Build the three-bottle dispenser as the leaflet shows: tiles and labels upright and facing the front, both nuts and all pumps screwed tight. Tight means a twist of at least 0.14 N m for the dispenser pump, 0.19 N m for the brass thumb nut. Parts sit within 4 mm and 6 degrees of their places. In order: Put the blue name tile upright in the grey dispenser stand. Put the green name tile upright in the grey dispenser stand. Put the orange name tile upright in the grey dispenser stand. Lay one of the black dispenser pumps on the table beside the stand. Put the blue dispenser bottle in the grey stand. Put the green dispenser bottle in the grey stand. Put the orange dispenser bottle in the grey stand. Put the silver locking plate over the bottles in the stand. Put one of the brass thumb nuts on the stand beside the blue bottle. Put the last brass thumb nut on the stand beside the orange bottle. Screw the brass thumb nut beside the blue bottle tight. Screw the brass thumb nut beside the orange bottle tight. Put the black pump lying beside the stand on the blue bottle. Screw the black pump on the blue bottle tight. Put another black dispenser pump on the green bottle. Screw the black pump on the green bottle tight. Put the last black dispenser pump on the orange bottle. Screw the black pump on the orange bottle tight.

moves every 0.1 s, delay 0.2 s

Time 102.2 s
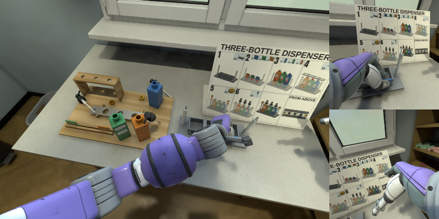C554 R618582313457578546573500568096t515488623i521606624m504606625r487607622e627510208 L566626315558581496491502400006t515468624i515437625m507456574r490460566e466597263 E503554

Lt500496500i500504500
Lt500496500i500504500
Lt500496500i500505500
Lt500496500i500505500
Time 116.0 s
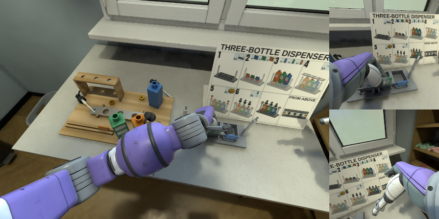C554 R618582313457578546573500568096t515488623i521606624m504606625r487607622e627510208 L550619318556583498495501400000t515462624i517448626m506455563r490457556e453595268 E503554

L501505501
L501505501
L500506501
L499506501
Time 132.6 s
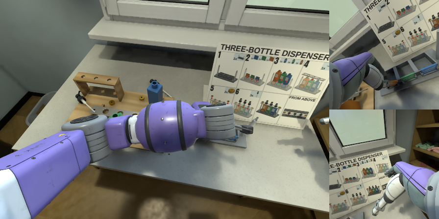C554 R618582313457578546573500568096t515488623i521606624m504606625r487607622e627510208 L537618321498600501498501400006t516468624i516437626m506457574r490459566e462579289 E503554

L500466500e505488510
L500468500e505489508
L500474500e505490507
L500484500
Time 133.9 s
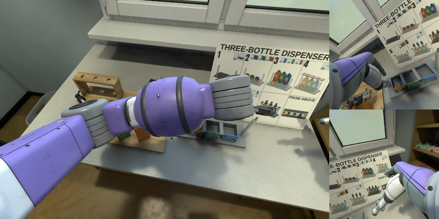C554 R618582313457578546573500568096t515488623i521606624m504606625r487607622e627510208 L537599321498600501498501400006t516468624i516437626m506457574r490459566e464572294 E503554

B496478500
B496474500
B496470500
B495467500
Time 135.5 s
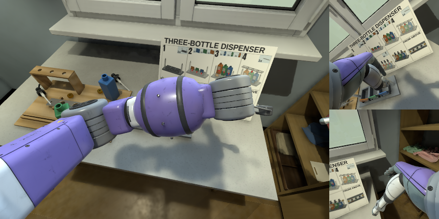C554 R618582313457578546573500568096t515488623i521606624m504606625r487607622e625510208 L536599321498600501498501400006t516468624i516437626m506457574r490459566e462572294 E503554

B497481500
B498485500
B499490500
B499495500
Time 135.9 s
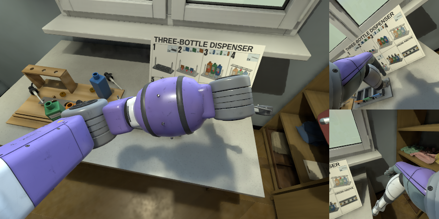C554 R618582313457578546573500568096t515488623i521606624m504606625r487607622e626510208 L536599321498600501498501400006t516468624i516437626m506457574r490459566e463572294 E503554

hold
hold
hold
hold
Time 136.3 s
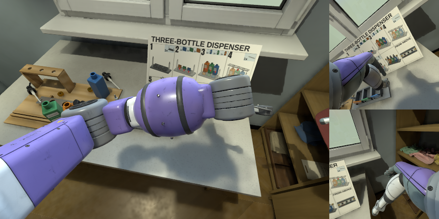C554 R618582313457578546573500568096t515488623i521606624m504606625r487607622e627510208 L537599321498600501498501400006t516468624i516437626m506457574r490459566e464572294 E503554

hold
L495500501500500501500t499502500i499498500
L487500502500500503500
L477500505501501506500
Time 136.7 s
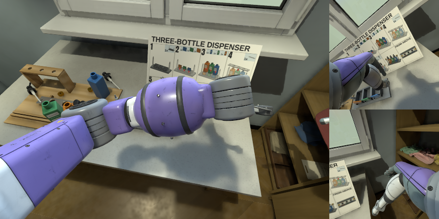C554 R618582313457578546573500568096t515488623i521606624m504606625r487607622e627510208 L536599321498600501498501400006t515468624i516437626m506457574r490459566e464572294 E503554

L467500507501502509500t500501500
L458500508501502512500
L452500509502502513500e468490505
L449503510502502514500e464489504
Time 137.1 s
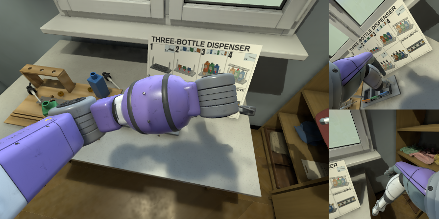C554 R618582313457578546573500568096t515488623i521606624m504606625r487607622e627510208 L525599323488599503496502400009t515470624i515436626m506457575r490459566e458571295 E503554

L450506510501501514500e466491501
L451512510501501515500e467493498
L454518510502502515500e469495495
L457526509502502514500e472498493
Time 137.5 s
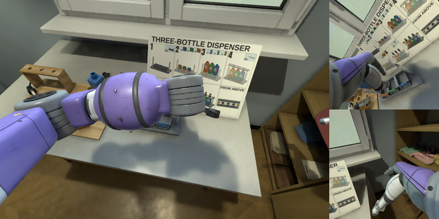C554 R618582313457578546573500568096t515488623i521606624m504606625r487607622e627510208 L503600327468595506493503400009t515471624i515436626m506457575r490459566e444568296 E503554

L459531508502502514500
L464529507501502512500
L470524505501501510500
L479518504501501507500
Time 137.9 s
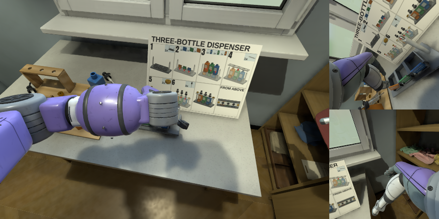C554 R618582313457578546573500568096t515488623i521606624m504606625r487607622e627510208 L484611331449586509489504401009t515471624i515436626m506457575r490459566e432567293 E503554

L487511503501501505500
L493505501
L498502500
hold
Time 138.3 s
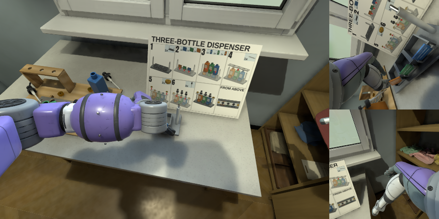C554 R618582313457578546573500568096t515488623i521606624m504606625r487607622e627510208 L475618333441580511487504401009t515471624i515436626m506457575r490459566e427568291 E503554

hold
L500503500
L500506500
L500511500
L500515500
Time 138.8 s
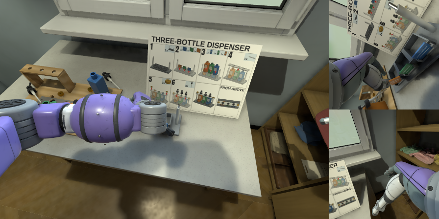C554 R618582313457578546573500568096t515488623i521606624m504606625r487607622e627510208 L475618333441580511487504401009t515471624i515436626m506457575r490459566e427568290 E503554

L500517500500501500500e502503498
L500516500
L500512500
L500509499
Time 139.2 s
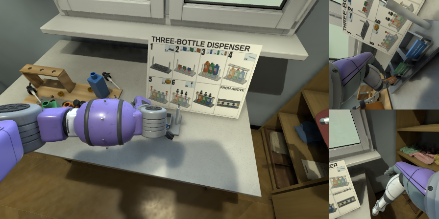C554 R618582313457578546573500568096t515488623i521606624m504606625r487607622e627510208 L475624333441580511487504401009t515471624i515436626m506457575r490459566e427570289 E503554

L500504500
hold
hold
Lt500498500i500503500
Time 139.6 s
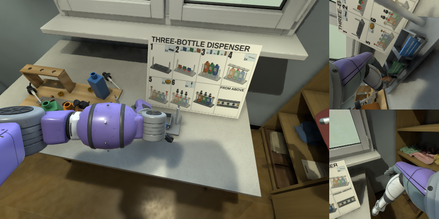C554 R618582313457578546573500568096t515488623i521606624m504606625r487607622e627510208 L475628333442580511486504401009t515471624i515436626m506457575r490459566e428571289 E503554

Lt500495500i501506500
hold
Lt500496500i501506500
Lt500496500i500506500
Lt500496500i500506500
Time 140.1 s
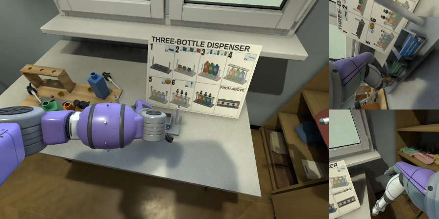C554 R618582313457578546573500568096t515488623i521606624m504606625r487607622e627510208 L475628333442580511486504401003t515467624i516441626m506457574r490459566e428571289 E503554

Lt500496500i501506499
Lt500496500
Lt500497499i501505498
Lt501492497i502510497m500500498r500500498
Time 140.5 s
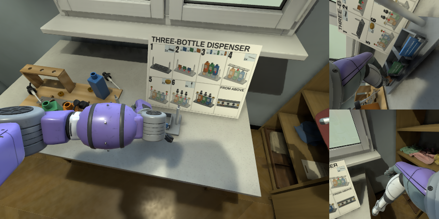C554 R618582313457578546573500568096t515488623i521606624m504606625r487607622e627510208 L475628333442580511486504401000t515463624i516446626m506457574r490459566e428571289 E503554

Lt501487495i502515495m500500497r500500497
Lt501486495i502515494m500500497
Li503516494m500500497r500500497
Lt502486495m500500497r500500497
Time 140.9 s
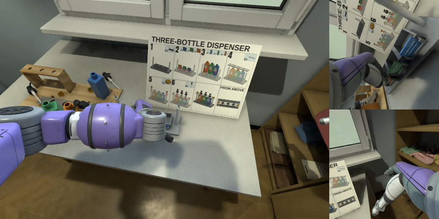C554 R618582313457578546573500568096t515488623i521606624m504606625r487607622e627510208 L475628333442580511486504401000t515462624i517448626m506457573r490459564e428571289 E503554

Lm500500497
L501501499m500500497r500500497
hold
L501501499m501500497r500499497
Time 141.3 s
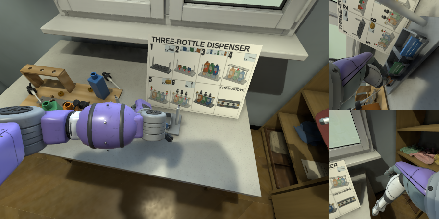C554 R618582313457578546573500568096t515488623i521606624m504606625r487607622e627510208 L475628333442580512487504401000t516462624i520449626m506457569r490459561e428571289 E503554

L501498499
L501494499t501485495m500500497r500499498
L500489499499500498500
L499485499499500496500
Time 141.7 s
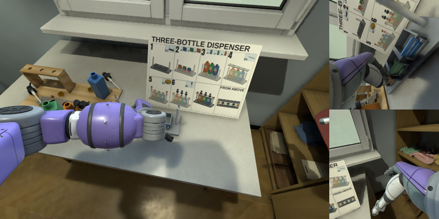C554 R618582313457578546573500568096t515488623i521606624m504606625r487607622e627510208 L475627333442580511487504401000t517462624i521449626m507457565r490458557e428571289 E503554

L497485500499499493500t501487496i498513495m500499499r500499499
L497486501498499489500
L496490501497499486500t504487495i499512495m500499499
L495494501497498484500t505486495i502511496e476492491
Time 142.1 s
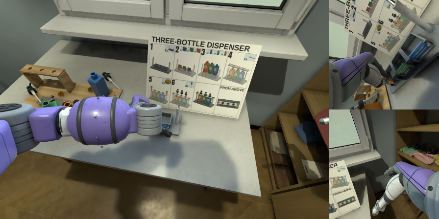C554 R618582313457578546573500568096t515488623i521606624m504606625r487607622e627510208 L475622333448585510487504401000t514462624i518449626m506456563r490457556e424569289 E503554

L494497501497498483500e476492489
L494497502497498482500e475492487
L494497502497498482500
L495497501497498483500
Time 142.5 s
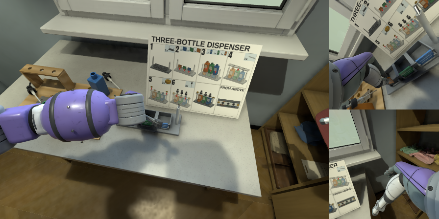C554 R618582313457578546573500568096t515488623i521606624m504606625r487607622e627510208 L473619333470595505491502400000t515463625i517450625m506455563r490457555e415565285 E503554

L495497501497498485500
L496498500498499487500
L497498500499499491500
L498499500499499494500
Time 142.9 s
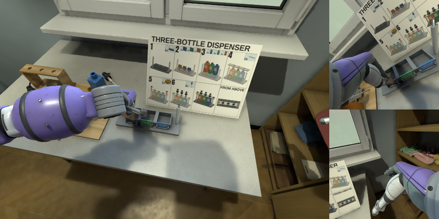C554 R618582313457578546573500568096t515488623i521606624m504606625r487607622e627510208 L472618333492600500494500400000t515463625i518450625m506455563r490457555e406563278 E503554

hold
L500500501500500499500
hold
hold
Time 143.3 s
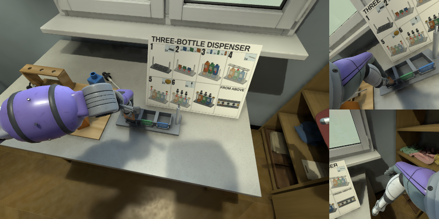C554 R618582313457578546573500568096t515488623i521606624m504606625r487607622e627510208 L472618333500600499495499400000t515463625i518450625m506455563r490457555e402561275 E503554

L499501500500498497500t506485495
L498502501501495494500
L497503501501494493500
L497503501501494493500
L499504501
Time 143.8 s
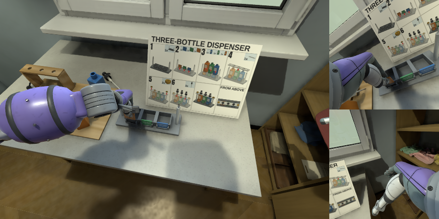C554 R618582313457578546573500568096t515488623i521606624m504606625r487607622e627510208 L472618334504600500498500400000t516463625i518450625m506455563r490457555e402562274 E503554

L500506500
L501505501
L500505502
L500507501t504483494
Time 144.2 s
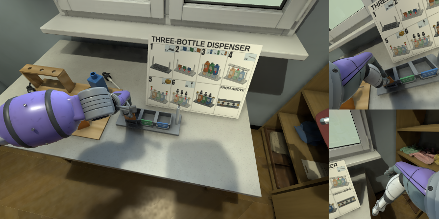C554 R618582313457578546573500568096t515488623i521606624m504606625r487607622e627510208 L471620334510599501503501400000t516463625i518450625m506455563r490457555e401563272 E503554

L501509499
L501511499
L500509500
L500510499
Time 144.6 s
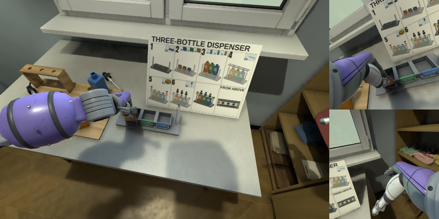C554 R618582313457578546573500568096t515488623i521606624m504606625r487607622e627510208 L471622334510599501503501400000t517464625i518450625m506455563r490457555e401564272 E503554

L500512499
L501510500
L500508500
hold
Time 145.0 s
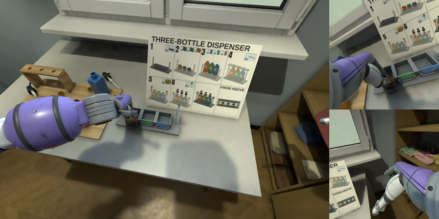C554 R618582313457578546573500568096t515488623i521606624m504606625r487607622e627510208 L471625334510599502503501400000t517463625i517450625m506455563r490457555e402565272 E503554

L500506500
hold
L500506500500499500500
hold
hold
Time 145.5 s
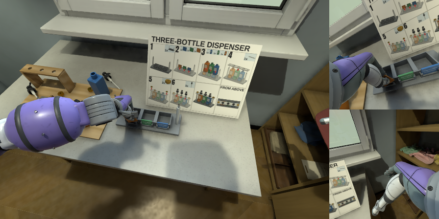C554 R618582313457578546573500568096t515488623i521606624m504606625r487607622e627510208 L471626334511599501503501400000t517464625i518450625m506455563r490457555e402565272 E503554

L500500501500500500500
hold
L500501501
hold
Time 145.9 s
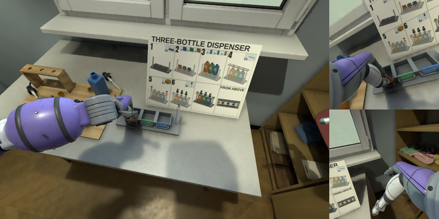C554 R618582313457578546573500568096t515488623i521606624m504606625r487607622e627510208 L471626334511599501504501400000t517464625i518450625m506455563r490457555e402566271 E503554

hold
L500500500t503482493
hold
hold
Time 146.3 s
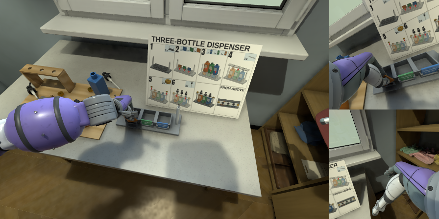C554 R618582313457578546573500568096t515488623i521606624m504606625r487607622e627510208 L471626334511599502504501400000t517463625i518450625m506455563r490457555e402566271 E503554

hold
L500503501500500501500t502487495i501507497
L500505500500500502500t501495499i500502499
L499505500499500501500t500501500i500499500
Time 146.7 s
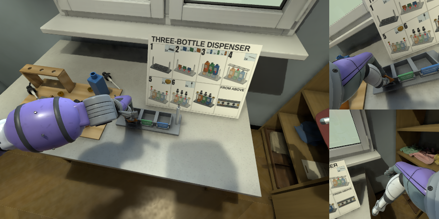C554 R618582313457578546573500568096t515488623i521606624m504606625r487607622e627510208 L471626334511599502504501400000t517463624i517450625m506455563r490457555e402566271 E503554

L499504500499500499500i500498501
L499499500t501501500i500497501
L500493499t500501499i499496501
L500485500t500504500i499492501m500500502r500501502
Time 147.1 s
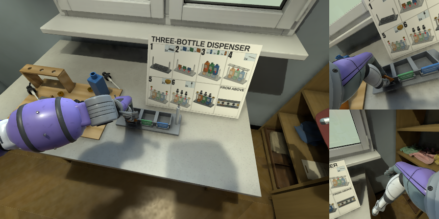C554 R618582313457578546573500568096t515488623i521606624m504606625r487607622e627510208 L471627334510599501503501400000t516466625i518450625m506455563r490457555e402566271 E503554

L500481500t499507499i497483501m500501506r500501505
L500484500t499505500i498488500r500503506
L500488500t499501500i499495499m500500506r500502506
L500494500t499498500i500500499m500500502r500501505
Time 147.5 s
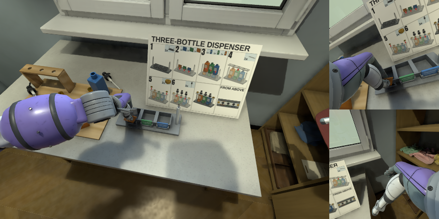C554 R618582313457578546573500568096t515488623i521606624m504606625r487607622e627510208 L471622334511599501504501400006t516470625i516443627m506456565r490458558e401564271 E503554

Lt500496500m500500502r500500504
Lt500497500m500500502
hold
L501499500m500500502
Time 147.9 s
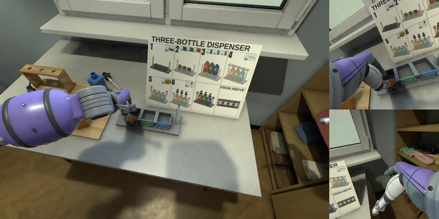C554 R618582313457578546573500568096t515488623i521606624m504606625r487607622e627510208 L471619334511599501504501400009t515470624i516437626m506456570r490460565e401563272 E503554

L500496500m500500502
L500491501m500500502
L500484502501498499500
L500477503502496497500
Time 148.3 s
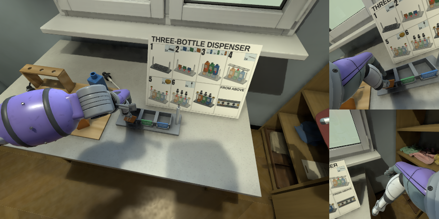C554 R618582313457578546573500568096t515488623i521606624m504606625r487607622e627510208 L471618334511599501504501400007t515469624i516437626m506456573r490460566e401563272 E503554

L498470507503492493500e495490501
L498467511503487490500e495490501
L498467516505482486500e498495501
L498467520507478482500
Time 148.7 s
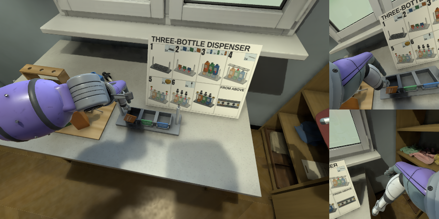C554 R618582313457578546573500568096t515488623i521606624m504606625r487607622e627510208 L471607336517598506513503401007t515469624i516437626m506456574r490460566e399560272 E503554

L497468521508475480500
L498468520508475481500
L499472518507478483500
L499476516506482485500
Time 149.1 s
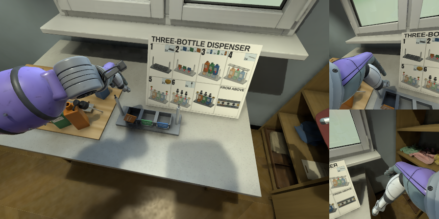C554 R618582313457578546573500568096t515488623i521606624m504606625r487607622e627510208 L471592345537589524546505411007t515469624i516437626m506456574r490460566e399559272 E503554

L499483512504487489500
L499489507503491493500
L500495503
hold
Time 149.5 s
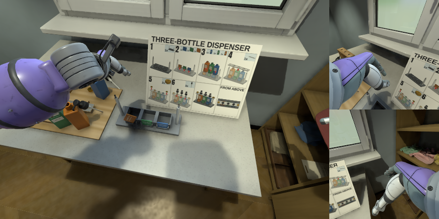C554 R618582313457578546573500568096t515488623i521606624m504606625r487607622e627510208 L471583352546579541566500425007t515469624i516437626m506456574r490460566e402562274 E503554

L500500500500500500500
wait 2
B500502500
B501506500
B502511500
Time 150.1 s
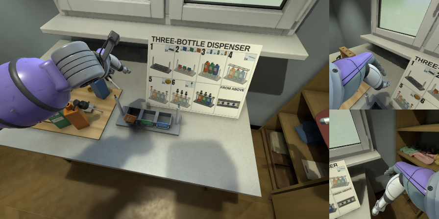C554 R618582313457578546573500568096t515488623i521606624m504606625r487607622e627510208 L471582353547577543568500427007t515469624i516437626m506456574r490460566e403563275 E503554

B503516500
B503520500
B504523500
B504526500
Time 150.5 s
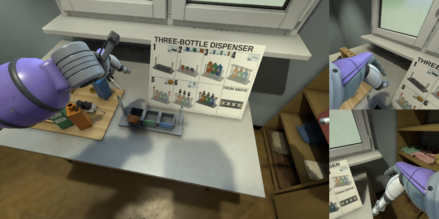C554 R618582313457578546573500568096t515488623i521606624m504606625r487607622e627510208 L471582353546578543568500427007t515469624i516437626m506456574r490460566e403563275 E503554

B505530499
B505533499
B506535500
B506536500
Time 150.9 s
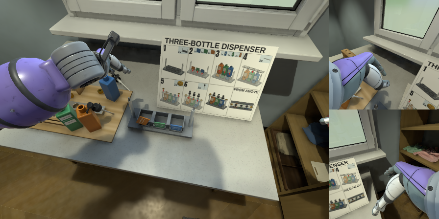C554 R618582313457578546573500568096t515488623i521606624m504606625r487607622e627510208 L471582353546578543568500427007t515469624i516437626m506456574r490460566e403563275 E503554

B506538500
B506539499
B506538500
B506537500
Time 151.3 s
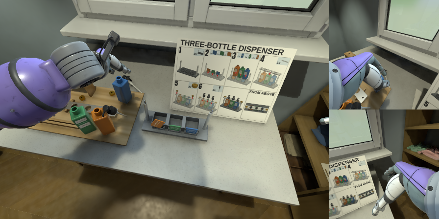C554 R618582313457578546573500568096t515488623i521606624m504606625r487607622e627510208 L471582353546578543568500427007t515469624i516437626m506456574r490460566e403563275 E503554

B506538500
B506537499
B506535499
B505532500
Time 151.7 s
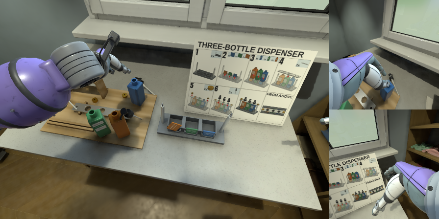C554 R618582313457578546573500568096t515488623i521606624m504606625r487607622e627510208 L471582353546578543568500427007t515469624i516437626m506456574r490460566e403563275 E503554

B504528500
B504525500
B504521500
B503517500
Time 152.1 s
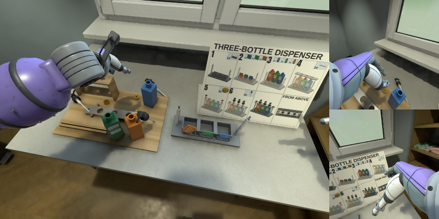C554 R618582312457578546573500568096t515488623i521606624m504606625r487607622e627510208 L471582353547578543568500426007t515469624i516437626m506456574r490460566e403563275 E503554

B502513500
B501509500
hold
hold
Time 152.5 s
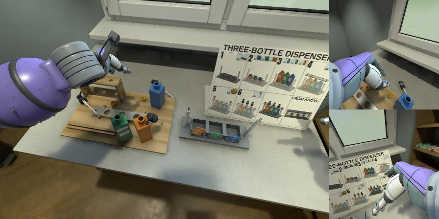C554 R618582312457578546573500568096t515488623i521606624m504606625r487607622e627510208 L471582353547578543568500426007t515469624i516437626m506456574r490460566e403563275 E503554

hold
hold
Ri499500500m500490500r500497501
Ri497500500m500466493r500476499
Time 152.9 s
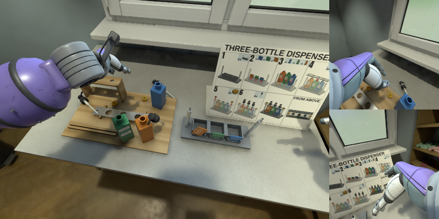C554 R618582313457578546573500568096t515488623i521606624m504606625r487607622e627510208 L471582353546578543568500426007t515469624i516437626m506456574r490460566e403563275 E503554

Ri495500500m501445471r501442481
Ri495500500m502452457r502441455
Rm502474462r503463450
Rm501493480
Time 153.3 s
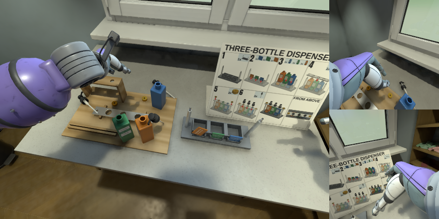C554 R618582313457578546573500568084t515488623i518605624m504569616r487576619e627510208 L471582353546578543568500427007t515469624i516437626m506456574r490460566e403563275 E503554

Rm500498493r501499489
Rm500500495r500500495
Rr500501496
hold
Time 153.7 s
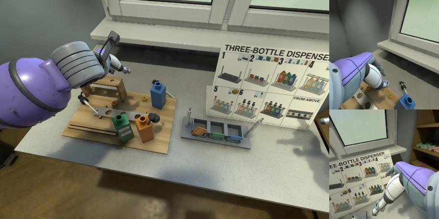C554 R618582313457578546573500568072t515488623i515605624m506544578r490539570e627510208 L471582353546578543568500427007t515469624i516437626m506456574r490460566e403563275 E503554

hold
hold
R498500501500500501500
R490501504500500506500
R477503509501500514500
